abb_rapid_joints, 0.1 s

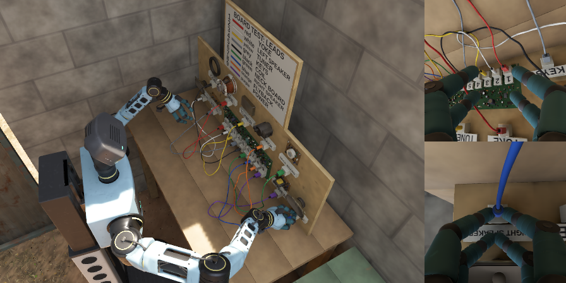R joints 99 43 -121 93 28 -35 -2, 681 -194 82, 83 12 -54, -14 99 1, 6, tips 18 -7 131, 19 15 132, -19 4 130, -19 -6 130. L joints -9 50 41 128 73 -96 -95, 425 398 174, 59 -19 -78, 31 95 0, 39, tips 19 28 131, 19 -28 131, -19 -28 131, -19 28 131. Torso joints 617. Base. Camera 169 -757 1318, 21 63 -75, 95 -31 0
T_ROB_R: MoveAbsJ [99.2,43.2,-120.7,93.4,27.9,-34.9,-2.5], vmax, fine, tool0;
T_ROB_R: g_MoveTo 5.9;
T_ROB_R: Set_thumb [18.5,-7.4,130.7];
T_ROB_R: Set_index [18.6,14.7,131.6];
T_ROB_R: Set_middle [-18.6,4.4,130.3];
T_ROB_R: Set_ring [-18.6,-6.1,130.1];
T_ROB_L: MoveAbsJ [-8.5,50.2,41.4,128.2,73.2,-95.9,-94.8], vmax, fine, tool0;
T_ROB_L: g_MoveTo 39.2;
T_ROB_L: Set_thumb [18.6,27.6,131.3];
T_ROB_L: Set_index [18.6,-27.7,131.0];
T_ROB_L: Set_middle [-18.6,-27.9,130.8];
T_ROB_L: Set_ring [-18.6,27.8,131.0];
Set_torso [616.5];
Set_base [0.0,0.0,0.0];

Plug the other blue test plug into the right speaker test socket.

T_ROB_R: MoveAbsJ [98.9,42.8,-120.6,92.8,27.8,-34.7,-2.4], vmax, fine, tool0;
T_ROB_R: g_MoveTo 0.0;
T_ROB_R: Set_thumb [18.5,7.3,123.8];
T_ROB_R: Set_index [18.6,-10.2,119.6];
T_ROB_R: Set_middle [-18.6,-14.4,119.3];
T_ROB_R: Set_ring [-18.6,13.6,119.1];
T_ROB_L: MoveAbsJ [-8.5,50.2,41.3,128.1,73.2,-95.8,-94.8], vmax, fine, tool0;
T_ROB_L: g_MoveTo 39.4;
T_ROB_L: Set_thumb [18.6,28.1,131.2];
T_ROB_L: Set_index [18.6,-27.6,131.1];
T_ROB_L: Set_middle [-18.6,-27.8,130.7];
T_ROB_L: Set_ring [-18.6,28.1,131.1];
Set_base [0.1,0.0,0.0];
